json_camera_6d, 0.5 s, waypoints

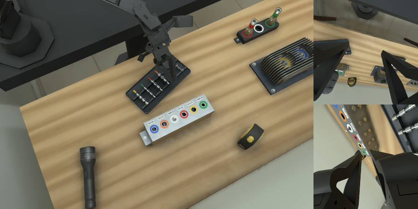R 44 -79 704, 46 79 41, -15 -39 91, 17. L 90 -328 694, 2 34 94, 89 -43 14, 66. Camera 747, 1 -34 -94
{"right": {"position": [0.044, -0.079, 0.704], "rotation": [-0.878, 0.474, 0.062, -0.146, -0.388, 0.910], "gripper": 0.017}, "left": {"position": [0.090, -0.328, 0.694], "rotation": [-0.455, -0.833, 0.314, 0.890, -0.434, 0.138], "gripper": 0.066}}

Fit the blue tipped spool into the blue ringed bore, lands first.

{"right": {"position": [0.040, -0.131, 0.741], "rotation": [-0.289, 0.656, -0.697, -0.825, 0.198, 0.529], "gripper": 0.017}, "left": {"position": [0.090, -0.328, 0.694], "rotation": [-0.455, -0.834, 0.314, 0.890, -0.434, 0.136], "gripper": 0.066}}
